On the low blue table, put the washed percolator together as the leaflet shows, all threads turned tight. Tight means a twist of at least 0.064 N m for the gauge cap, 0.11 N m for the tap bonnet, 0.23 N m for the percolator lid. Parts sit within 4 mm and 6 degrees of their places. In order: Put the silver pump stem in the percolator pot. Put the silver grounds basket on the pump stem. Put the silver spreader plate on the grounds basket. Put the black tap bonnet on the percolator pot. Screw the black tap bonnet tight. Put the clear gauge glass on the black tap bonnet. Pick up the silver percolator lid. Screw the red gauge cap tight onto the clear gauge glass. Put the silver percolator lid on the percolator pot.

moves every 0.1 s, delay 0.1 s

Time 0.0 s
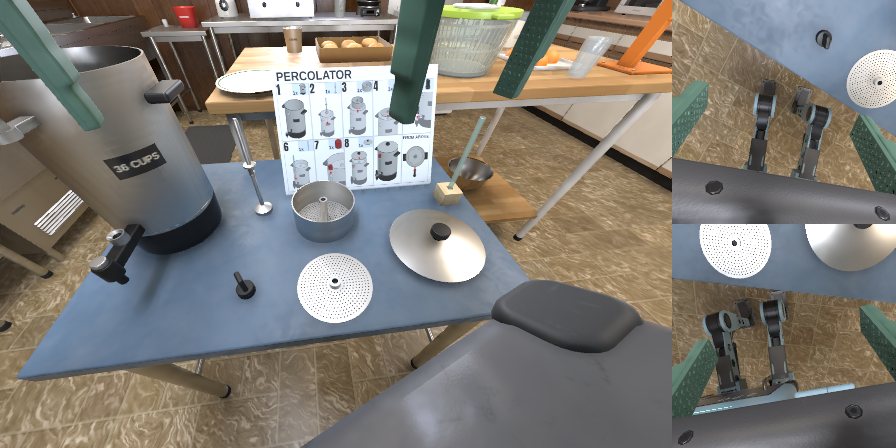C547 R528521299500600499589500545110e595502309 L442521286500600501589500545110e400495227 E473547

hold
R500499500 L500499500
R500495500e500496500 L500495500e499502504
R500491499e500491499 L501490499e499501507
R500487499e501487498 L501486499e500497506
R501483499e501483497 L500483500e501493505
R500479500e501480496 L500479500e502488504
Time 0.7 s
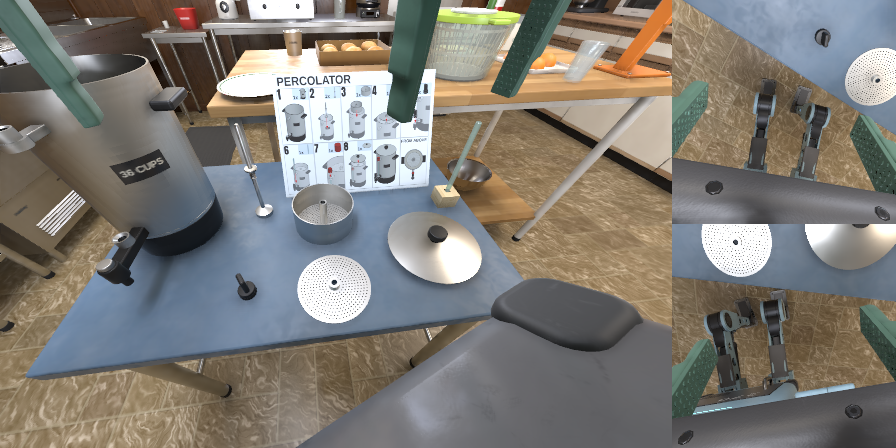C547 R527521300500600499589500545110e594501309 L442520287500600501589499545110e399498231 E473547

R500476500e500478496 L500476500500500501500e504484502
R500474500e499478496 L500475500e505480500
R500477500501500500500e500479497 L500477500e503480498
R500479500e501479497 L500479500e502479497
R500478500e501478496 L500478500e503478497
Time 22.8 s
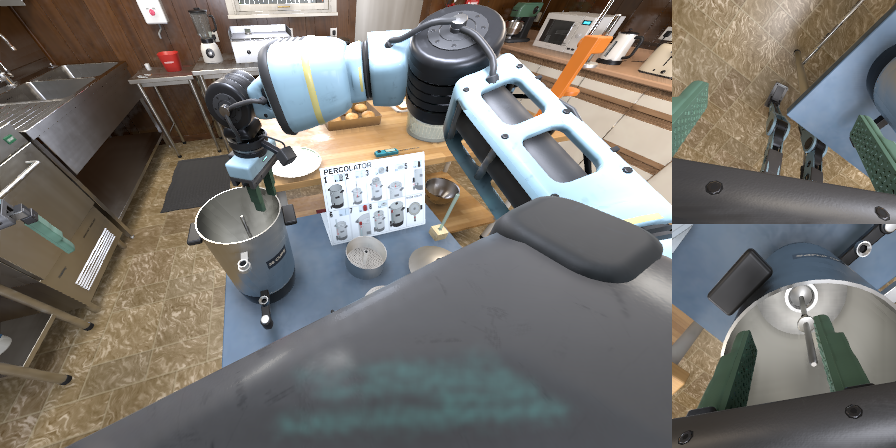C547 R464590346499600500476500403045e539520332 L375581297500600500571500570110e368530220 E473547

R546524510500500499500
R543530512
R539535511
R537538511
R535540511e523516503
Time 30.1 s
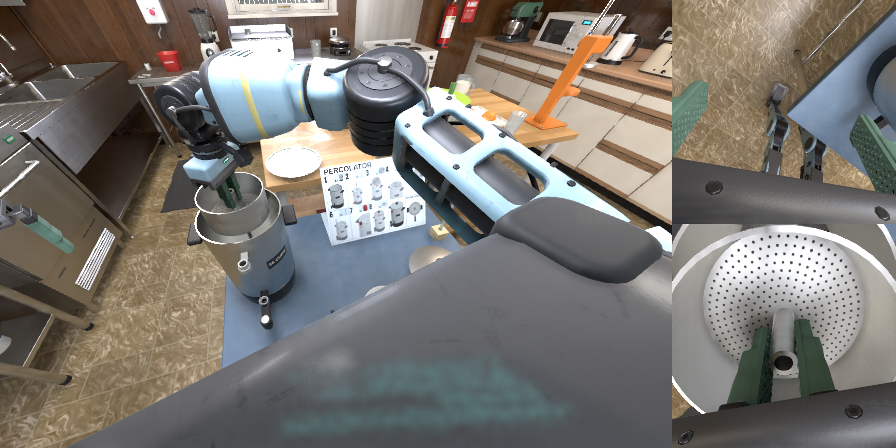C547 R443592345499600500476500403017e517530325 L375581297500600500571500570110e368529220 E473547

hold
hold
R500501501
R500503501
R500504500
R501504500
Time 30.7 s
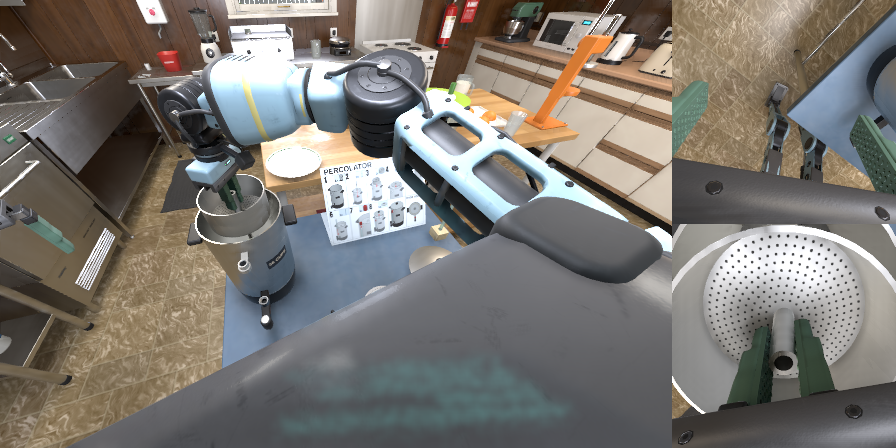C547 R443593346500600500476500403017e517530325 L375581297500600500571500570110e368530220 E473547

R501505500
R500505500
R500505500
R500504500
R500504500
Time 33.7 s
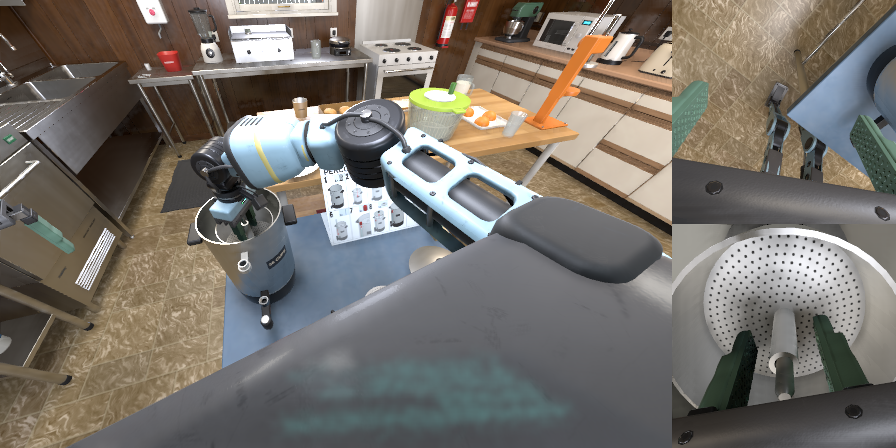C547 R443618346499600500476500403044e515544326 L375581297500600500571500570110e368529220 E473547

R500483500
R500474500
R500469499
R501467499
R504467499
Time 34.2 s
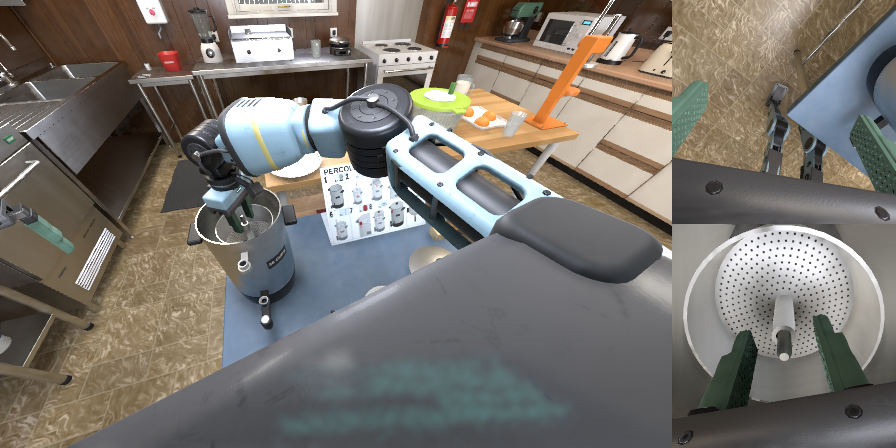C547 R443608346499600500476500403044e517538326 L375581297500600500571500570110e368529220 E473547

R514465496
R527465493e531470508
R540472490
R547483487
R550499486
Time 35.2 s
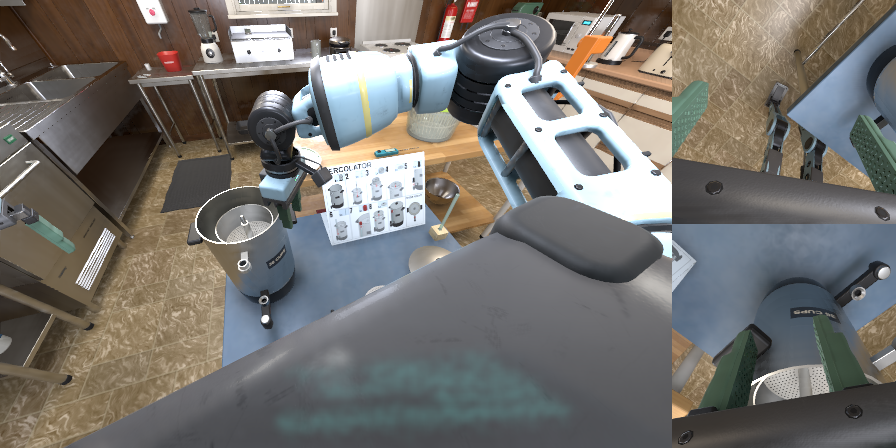C547 R480597336499600501476500403047e555523335 L375581297500600500571500570110e368530220 E473547

R538538491e529513502
R536539491e527514501
R535540491e525517501
R535541491500500500503e524519500
R534542492
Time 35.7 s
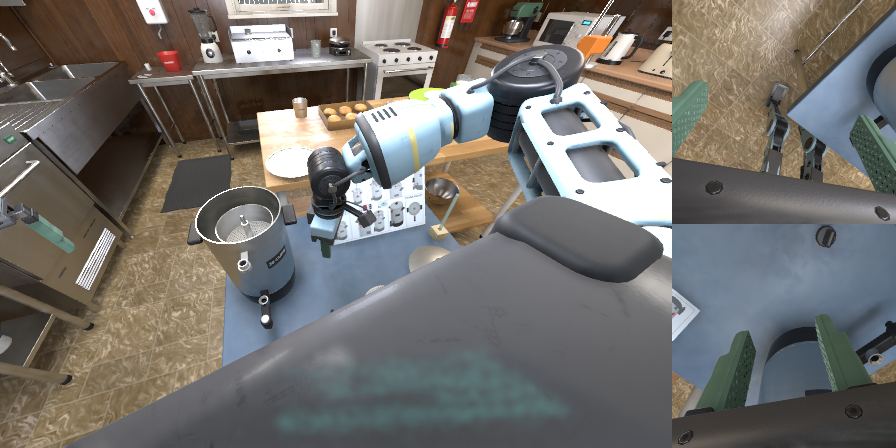C547 R500617330500600500476500403047e571531336 L375581297500600500571500570110e368530220 E473547

R533541493e525527498
R534543492e527535496
R533543492500500499500e530539493
R532542493
R533543493e524529489
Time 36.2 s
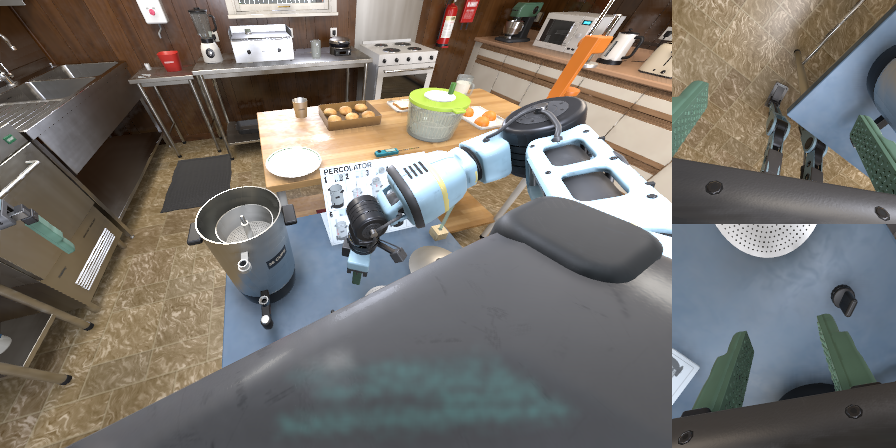C547 R520643325500600500475500403050e588551334 L375581297500600500571500570110e368529220 E473547

R532543493e524529488
R531543493e521526487
R530543493e519526486
R528539494e515522487
R522532494
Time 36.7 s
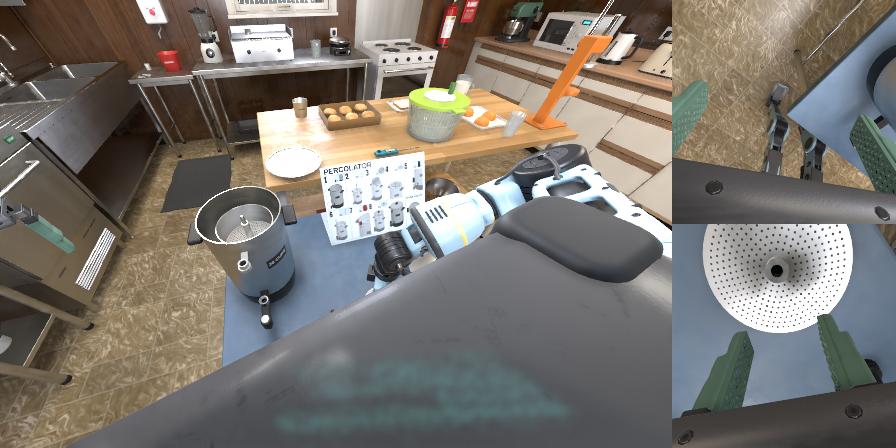C547 R536664322500600500475500403050e597563328 L375581297500600500571500570110e368529220 E473547

R512519498
R505509499
hold
hold
hold
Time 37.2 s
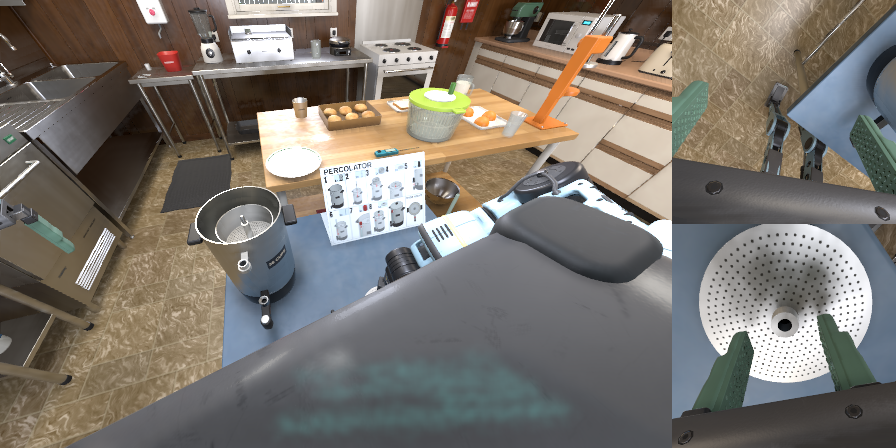C547 R542673320500600500475500403050e600567325 L375581297500600500571500570110e368530220 E473547

hold
R499503500
R499507500
R500512500500499500500
R500515500
R499513499
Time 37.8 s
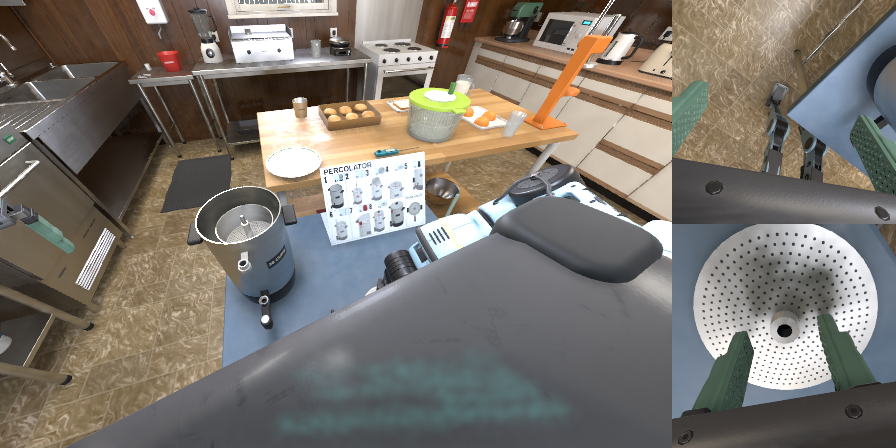C547 R542677320500600500476500403050e599569326 L375581297500600500571500570110e368530220 E473547

R499508500
R500504500
hold
R500500500
R500500500500500500460
R500500500500500500460
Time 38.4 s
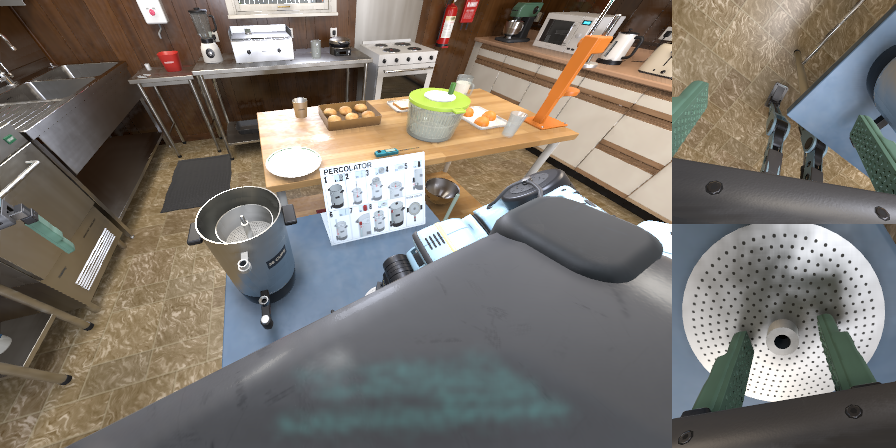C547 R542681320500600500476500403050e597572326 L375581297500600500571500570110e368530220 E473547

R500500500500500500460
R500500500500500500466
hold
hold
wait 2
R500492500
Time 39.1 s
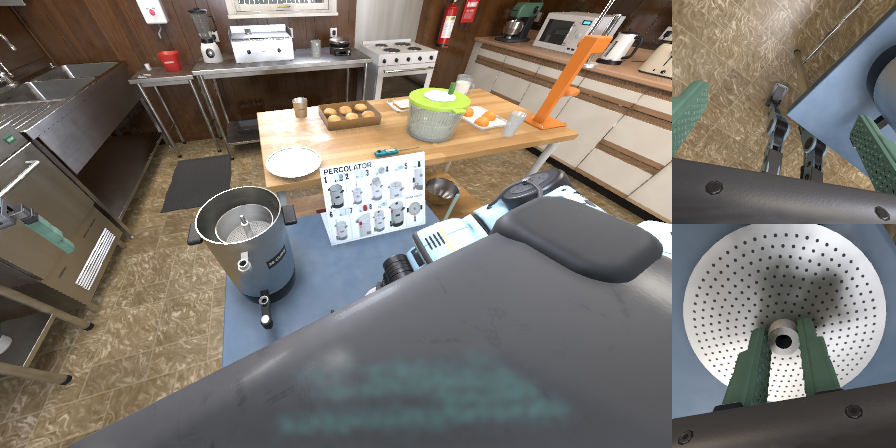C547 R542681320500600500476500403022e597572326 L375581297500600500571500570110e368530220 E473547

R499482500
R496468501
R491456501e508477502
R486450502e504475504
R482450503
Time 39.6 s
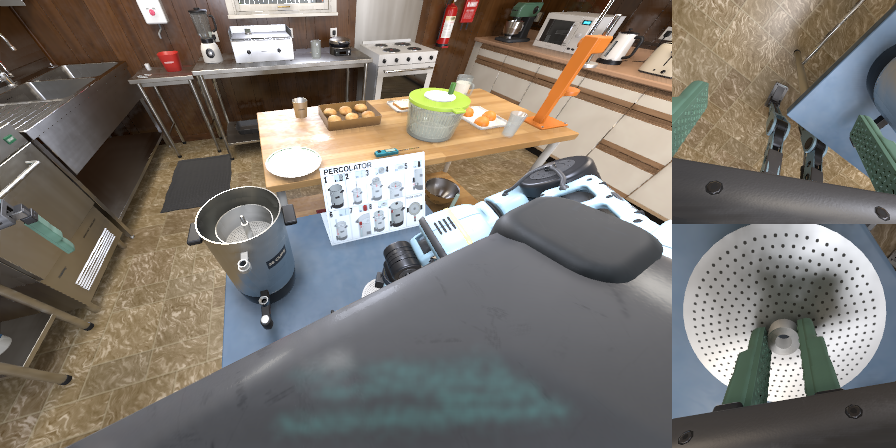C547 R539664320500600501476500403022e601565326 L375581297500600500571500570110e368529220 E473547

R480450505
R478450505
R476451505
R475452506e485478509
R474453506
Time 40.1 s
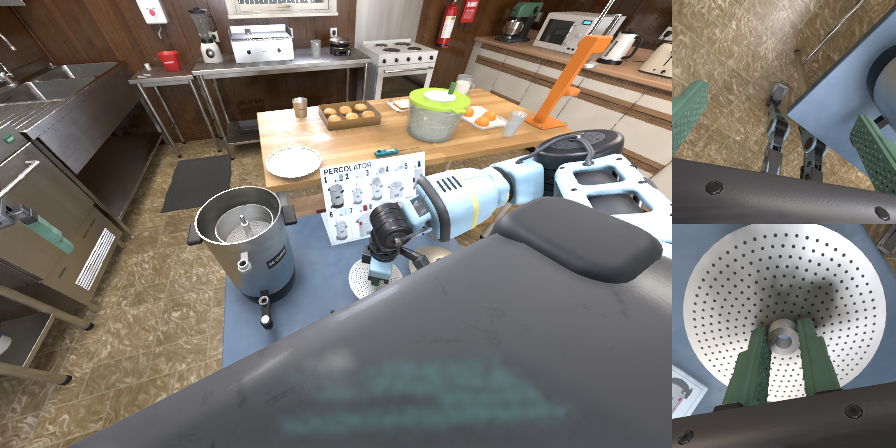C547 R528637323500600500476500403022e599554328 L375581297500600500571500570110e368529220 E473547

R472453506
R471455506499501500500
R470455507
R469456508e473477508
R467457508e470476508
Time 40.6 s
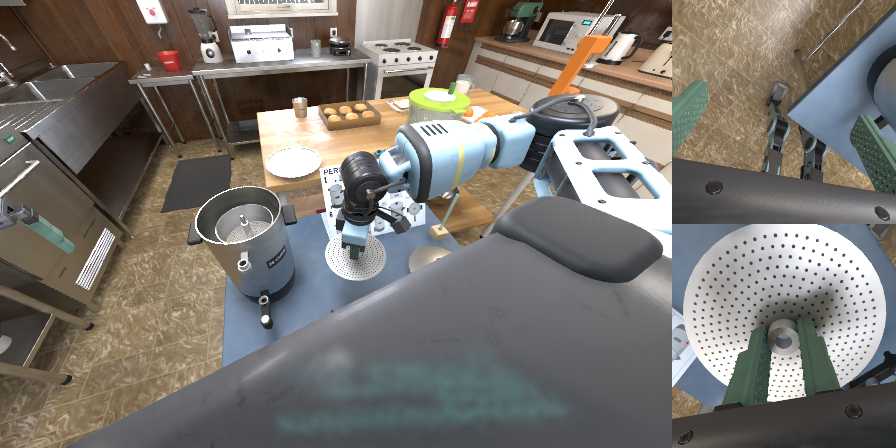C547 R510610327500600500476500403022e585540334 L375581297500600500571500570110e368530220 E473547

R464459509e467478507
R462462509e465481505
R459464511e462482503
R457469511e459485502
R455475512e456489501
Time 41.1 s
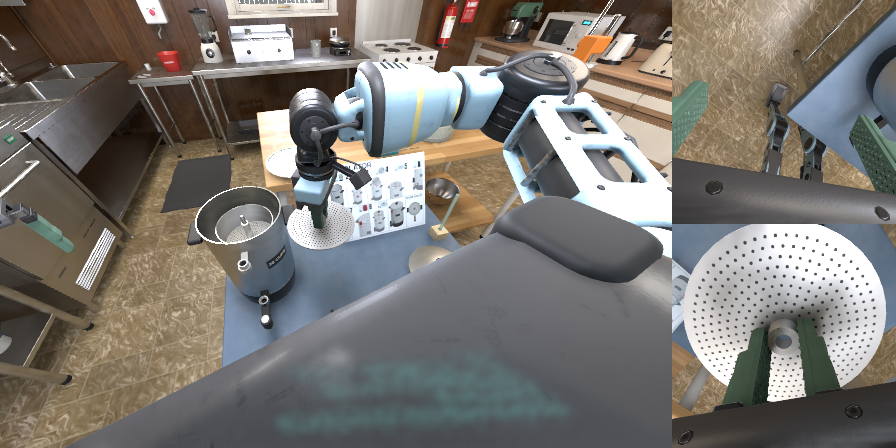C547 R489590333501600500476500403022e565530337 L375581297500600500571500570110e368530220 E473547

R452478513e454490498
R450484514
R449490514
R449498514
R449505514
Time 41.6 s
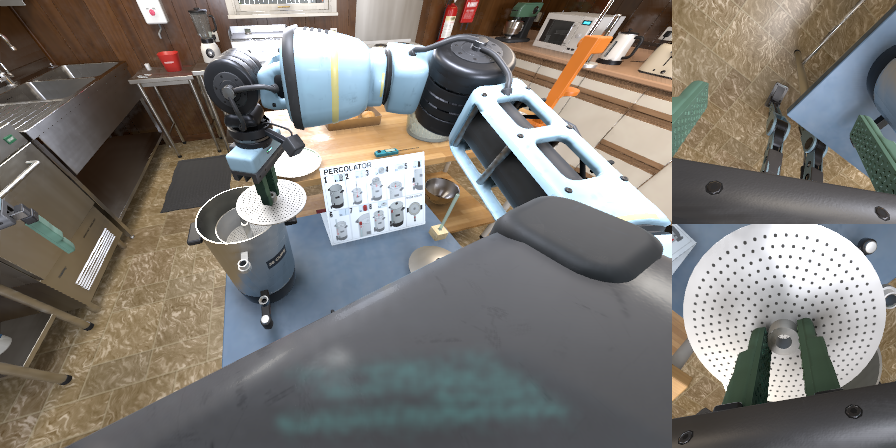C547 R462583340501600500476500403022e538527334 L375581297500600500571500570110e368530220 E473547

R452515514
R458524512
R472529509
R486529505
R496526503
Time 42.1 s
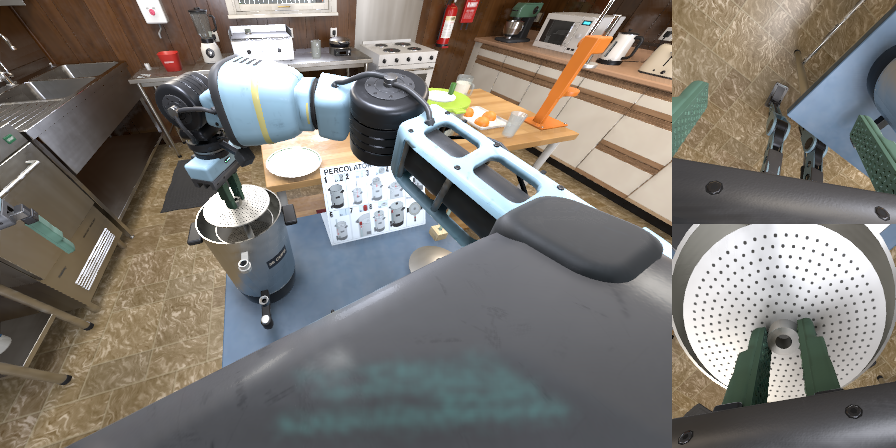C547 R443594345501600500476500403022e518536327 L375581297500600500571500570110e368529220 E473547

R500521501500500500500
R500512500
R500504500
hold
hold
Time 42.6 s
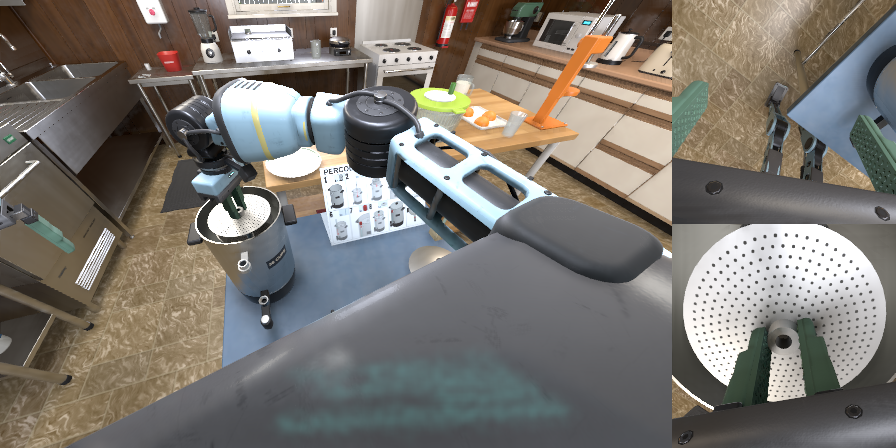C547 R443600345501600500476500403022e517539327 L375581297500600500571500570110e368529220 E473547

hold
R500501501
R500503502
R500504502
R500504501
R500504500
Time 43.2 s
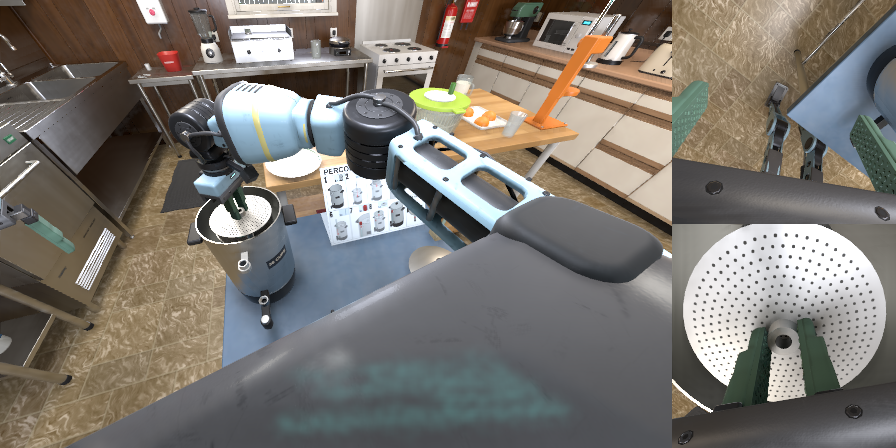C547 R443601346501600500476500403022e517540327 L375581297500600500571500570110e368530220 E473547

R500505500
R500505500
R500505500
R500505500
R500505500
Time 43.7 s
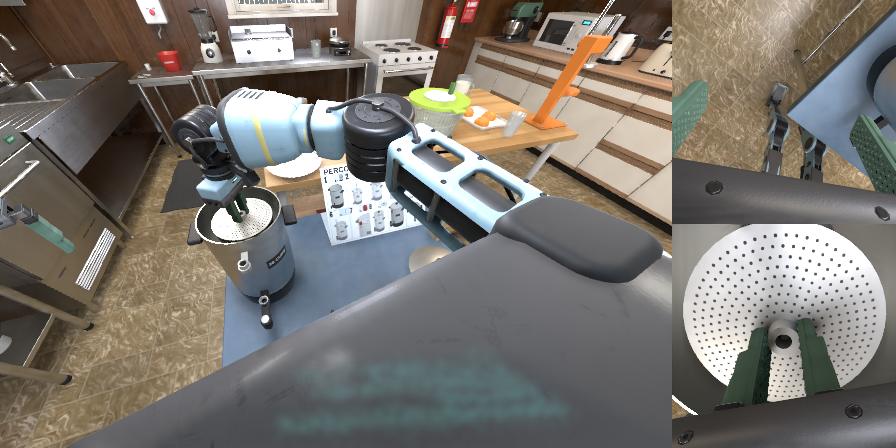C547 R443604346501600500476500403022e517541327 L375581297500600500571500570110e368530220 E473547

R500505500
R500505500
R500505500
R500504500
R500504500
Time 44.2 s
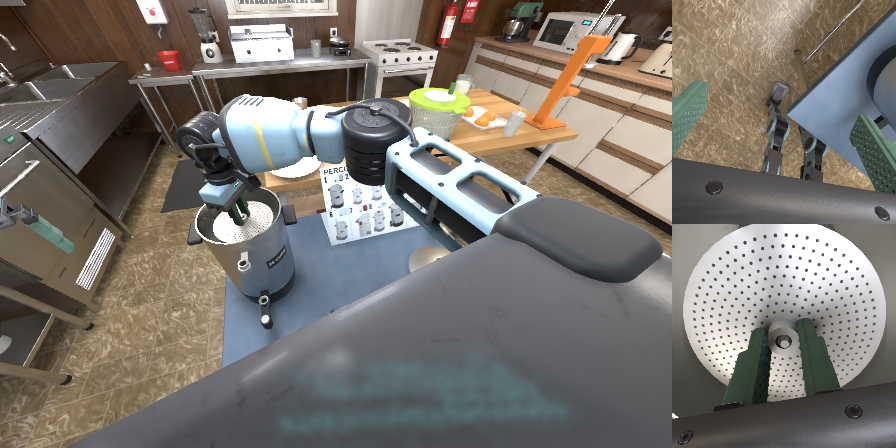C547 R443607346501600500476500403022e516543327 L375581297500600500571500570110e368530220 E473547

R500504500
R500503500
hold
hold
R500501500500500500528
hold
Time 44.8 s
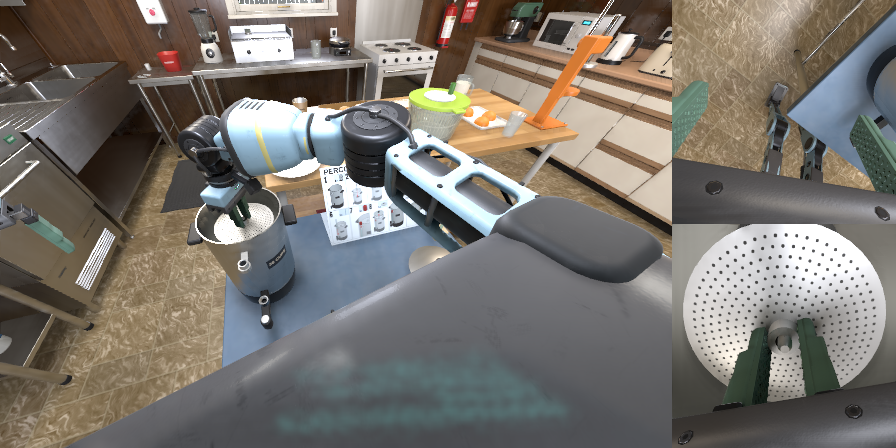C547 R443608346500600500476500403022e516544327 L375581297500600500571500570110e368530220 E473547

hold
hold
hold
hold
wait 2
R500492500
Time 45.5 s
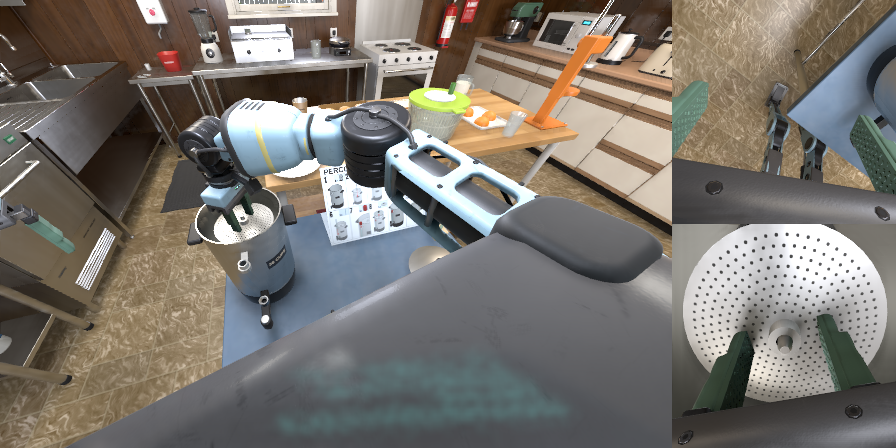C547 R443609346500600500476500403050e516544327 L375581297500600500571500570110e368530220 E473547

R501483499
R504475498
R509471495
R520468490
R531470484
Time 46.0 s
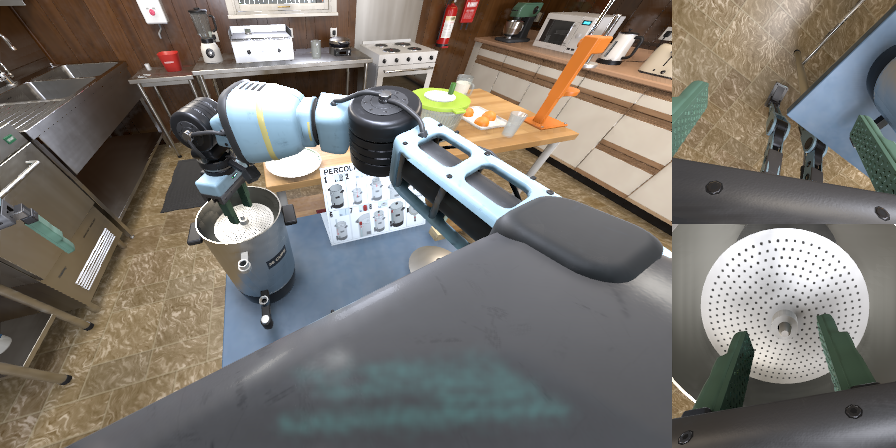C547 R444599345500600500476500403050e519538328 L375581297500600500571500570110e368530220 E473547

R539479479e544479514
R544489477
R544502476
R543512476499500500503
R541522476
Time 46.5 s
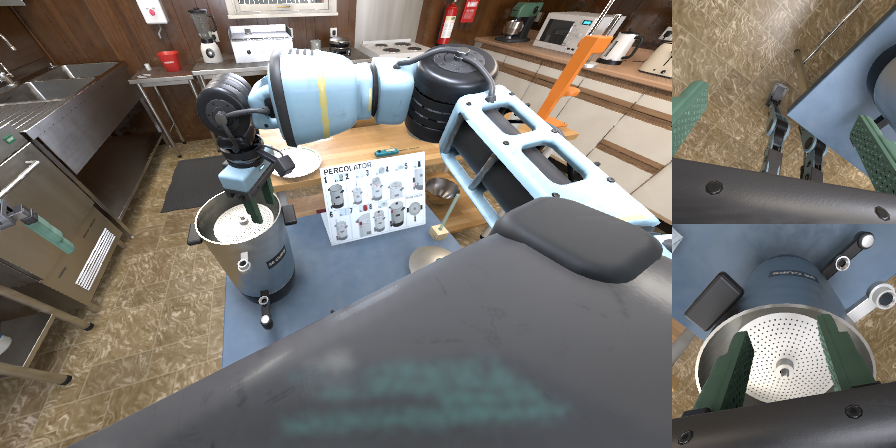C547 R465589334500600500476500403050e542529335 L375581297500600500571500570110e368530220 E473547

R538528478
R535533479
R532536481
R528540482500500500500
R525543484500500500503e514518501
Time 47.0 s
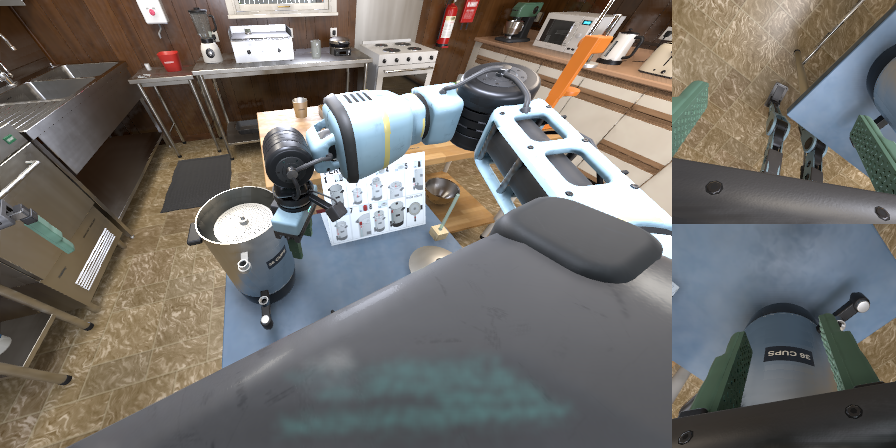C547 R486605322500600500476500403053e560536338 L375581297500600500571500570110e368530220 E473547

R521545486
R518547487
R515549489
R512549490
R509550492e497527499
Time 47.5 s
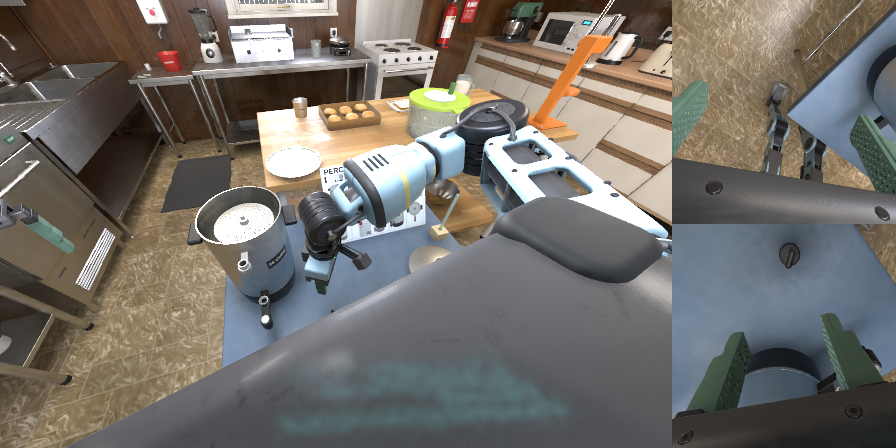C547 R497630314500600499476499403056e565549339 L375581297500600500571500570110e368530220 E473547

R507551493501500500500e494527498
R505549494e494528496
R504546496e494527495
R502535498
R501522499
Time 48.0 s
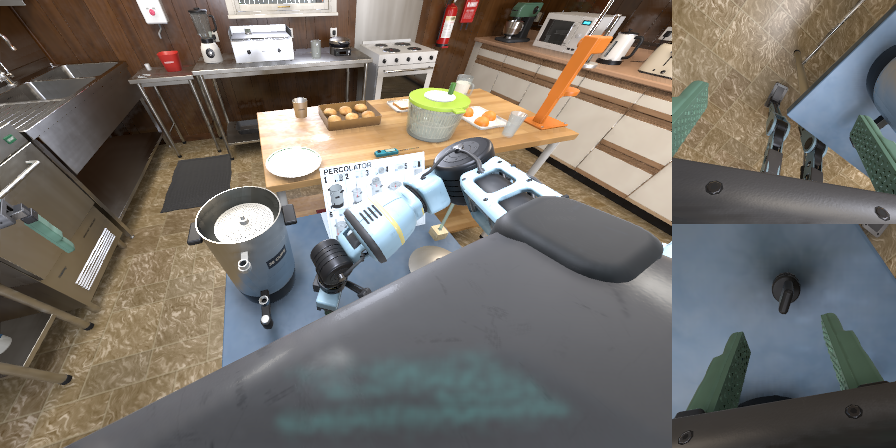C547 R500657311500600500475500403056e562564337 L375581297500600500571500570110e368529220 E473547

R500509500
R500503500
hold
hold
R501504499
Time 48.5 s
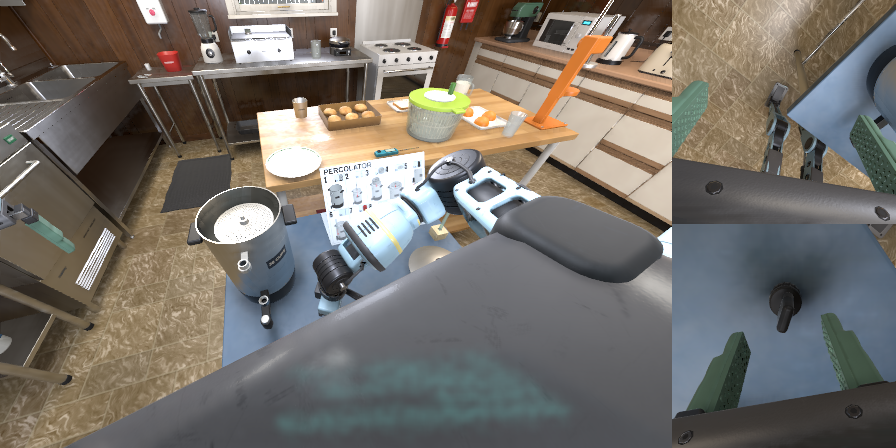C547 R501663310500600500475500403056e562568336 L375581297500600500571500570110e368530220 E473547

R501511498
R501520498
R501527499500499500500
R501531500
R500530500
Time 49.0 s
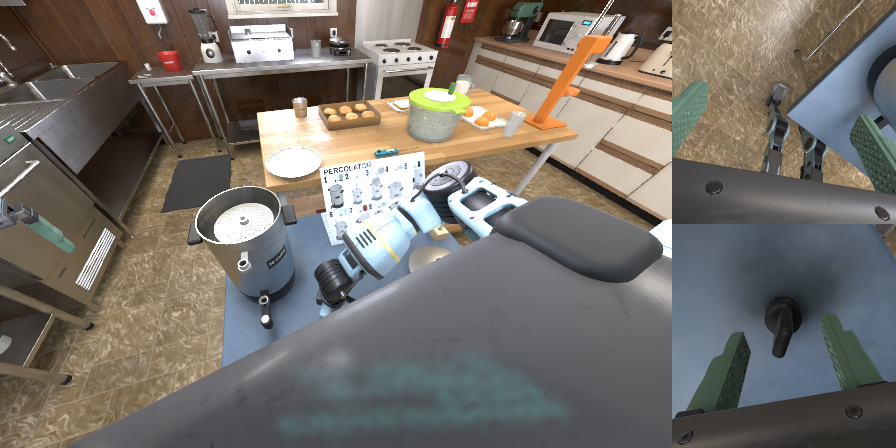C547 R501673310500600500476500403056e560573335 L375581297500600500571500570110e368530220 E473547

R500523500e493512496
R500514500
R500506500
R500502500
hold
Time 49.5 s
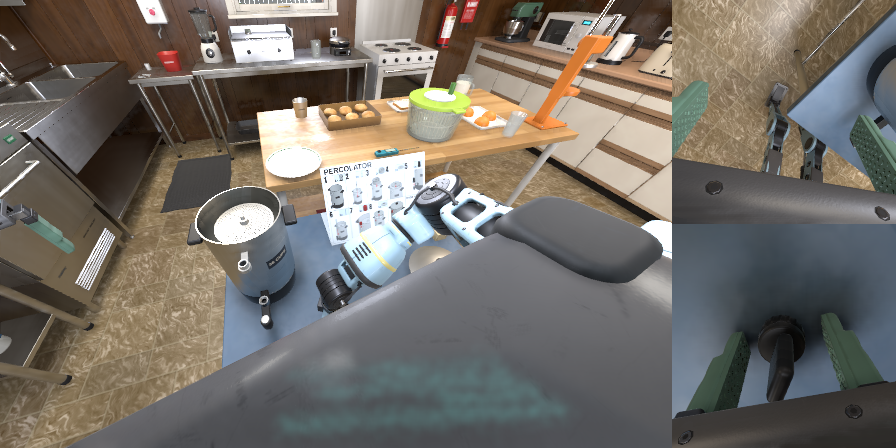C547 R501681309500600500476500403056e558579333 L375581297500600500571500570110e368530220 E473547

R500500500500500500471
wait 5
R500500500500500500493
R500500500500500500504
hold
hold
hold
hold
R500492500
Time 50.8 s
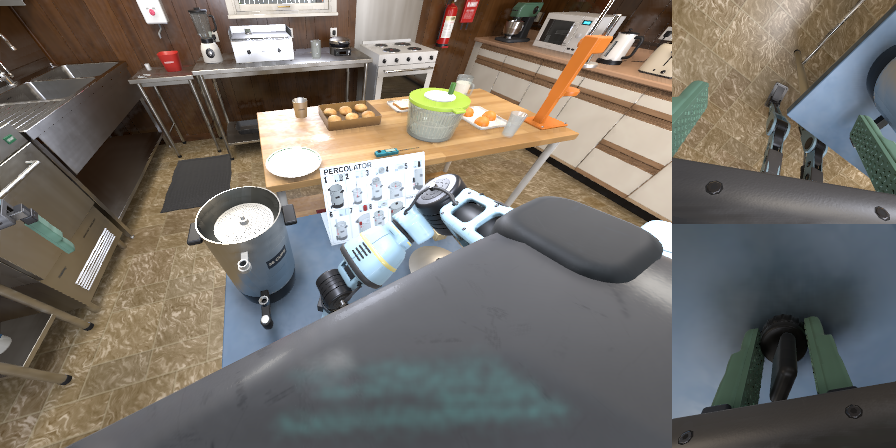C547 R501681309500600500476500403032e558579333 L375581297500600500571500570110e368529220 E473547

R499484500500498500500
R496477500500487500500
R493473499500476500500
R490472498500469499500e487474508
R488475497500467499500e482474506
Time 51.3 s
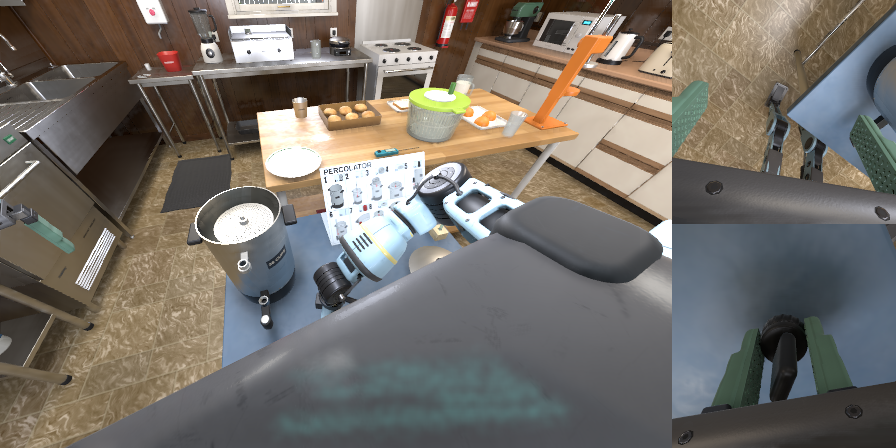C547 R500672309499600500495500400032e558572335 L375581297500600500571500570110e368529220 E473547

R485478497499466499500
R484480497499466499500
R485483496500466499500
R484484496500466500500
R482485496500467500500e479483499
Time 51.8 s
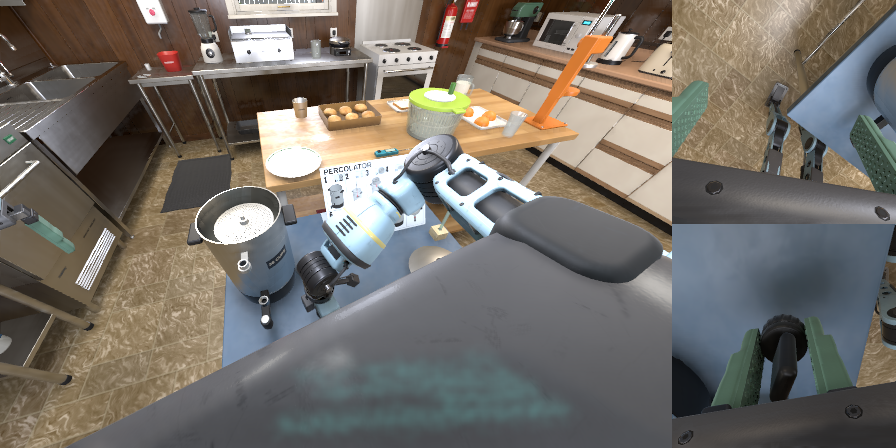C547 R491660307500600500561500421032e546559337 L375581297500600500571500570110e368530220 E473547

R481487496500467500500e477483498
R480488495500466499500
R479489496500466499500
R478489496500466500500
R477490496500466500500
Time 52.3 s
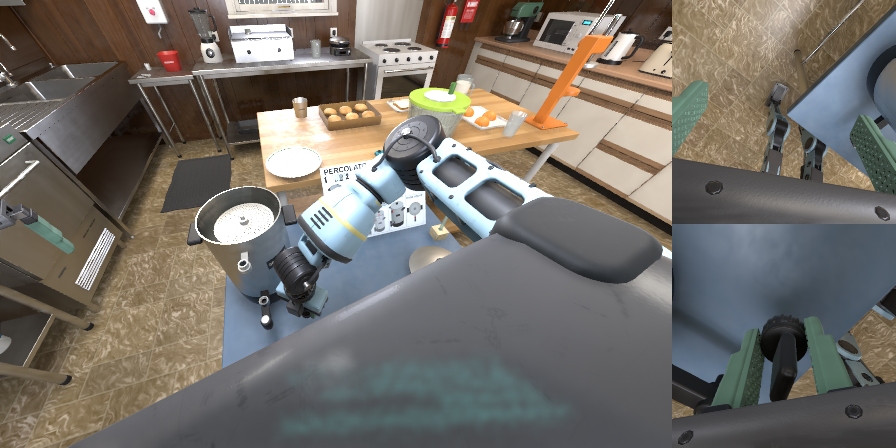C547 R482653305501600500594499466032e536552335 L375581297500600500571500570110e368529220 E473547

R474490496500467500500
R474490496500470499500
R479492497500478500500
R485494498500486500500
R493497499500493500500
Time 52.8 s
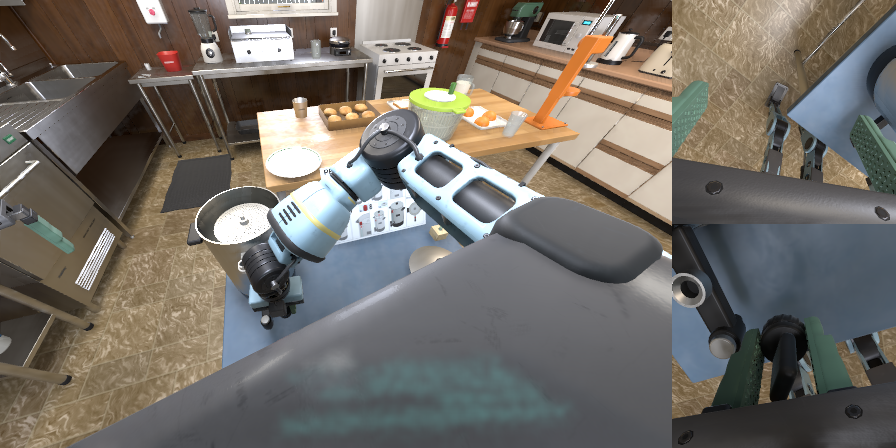C547 R469648303500600500598500521032e526549332 L375581297500600500571500570110e368529220 E473547

R497499500
hold
R500500500
hold
R496500499
R490501497
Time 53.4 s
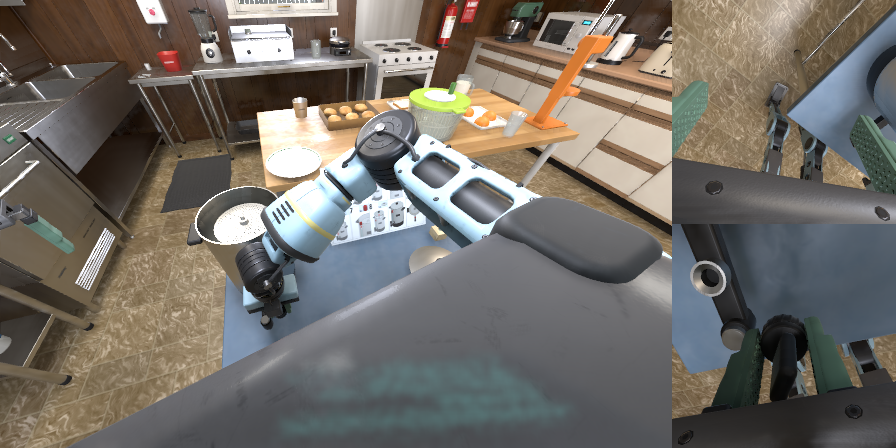C547 R467647303500600500596500527032e524549331 L375581297500600500571500570110e368529220 E473547

R483502493
R479502491
R481501493
R487501495
R494502498
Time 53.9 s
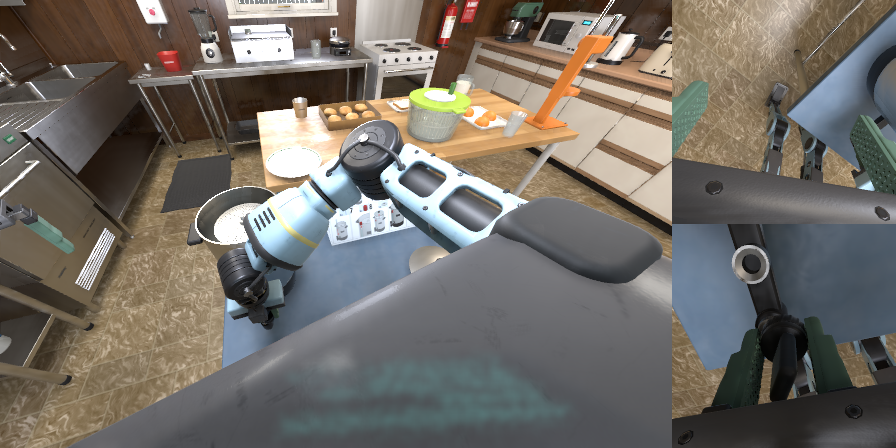C547 R458648300500600500596500527032e517552327 L375581297500600500571500570110e368529220 E473547

R498503500
R500504500
R500504500
R500504500e498499498
R500503500
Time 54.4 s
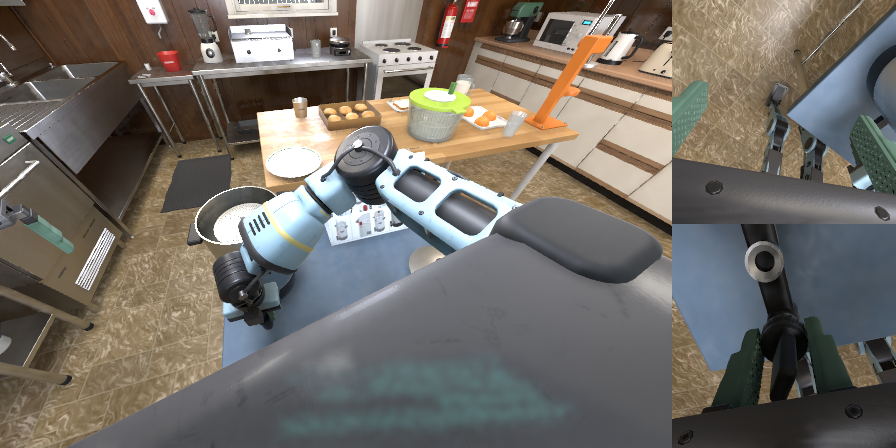C547 R457650299500600500596500527032e516553326 L375581297500600500571500570110e368529220 E473547

hold
hold
hold
hold
R500500500500503500500
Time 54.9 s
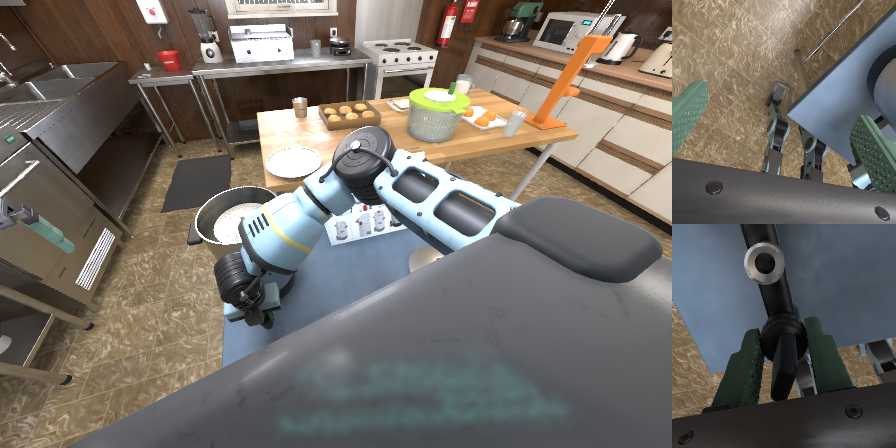C547 R457651300500600500596500527032e515553326 L375581297500600500571500570110e368530220 E473547

R500500500500517500500
R500501500500532500500
R500502500500538501500
R500502500500540501500
R500502500500540501500
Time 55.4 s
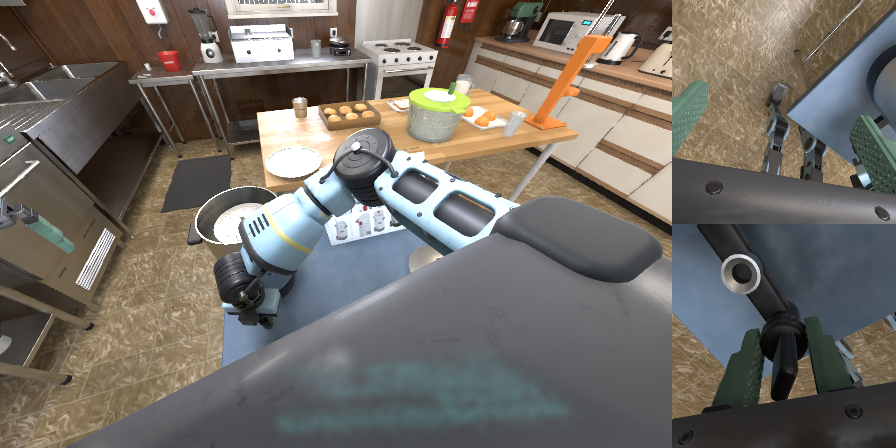C547 R457651300500600500599500488032e516554326 L375581297500600500571500570110e368530220 E473547

R500502500500540501500
R500502500500540501500
R500502500500540501500
R500501500500540502500
R500501500500540502500
